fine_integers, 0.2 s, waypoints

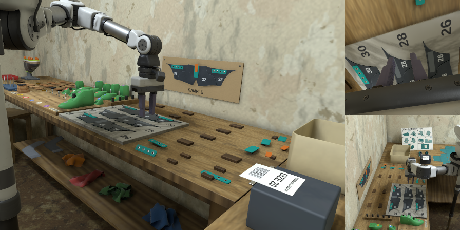R 579 -166 73, 1 0 -100, -98 21 0, 32. Base. Camera -92 -689 280, 82 51 -24, 54 -84 6
57928,-16611,7350,-19700,24380,-5,3200,0,0,0

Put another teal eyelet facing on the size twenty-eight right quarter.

54732,-20819,7350,-19634,24506,15,3200,0,-6,0
